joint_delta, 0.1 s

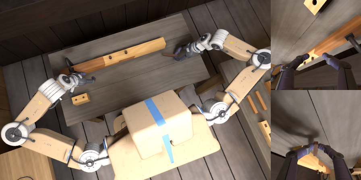R joints 115 67 -119 109 -51 16 -18, 413 -315 46, 22 45 -87, -90 44 0, 8, tips 0 -12 145, 0 12 146. L joints 115 52 -90 119 -71 10 28, 425 214 161, 32 -36 -88, 71 70 -3, 36, tips 0 26 147, 0 -26 147. Torso joints 417. Base. Camera 70 74 1116, 20 -7 -98, -34 -94 0

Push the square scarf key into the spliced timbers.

R548497533518446522550492t500516492i500474486 Lt500501500i500500500
